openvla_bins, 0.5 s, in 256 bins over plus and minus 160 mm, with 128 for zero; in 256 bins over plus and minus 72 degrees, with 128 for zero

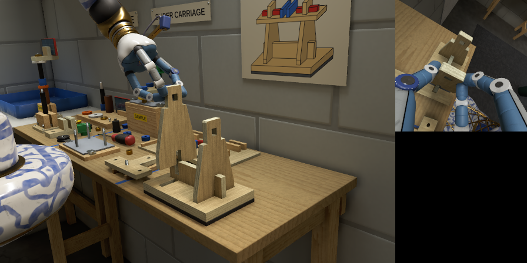R -69 -77 717, 54 77 -33, -73 24 -64, 24, tips 0 -42 153, 8 6 144, -6 5 143. Base. Camera 331, -5 -96 -27

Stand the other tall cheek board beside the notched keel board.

130 154 135 129 128 128 16 128 128 128 128 128 128 128 128 128 128 128 128
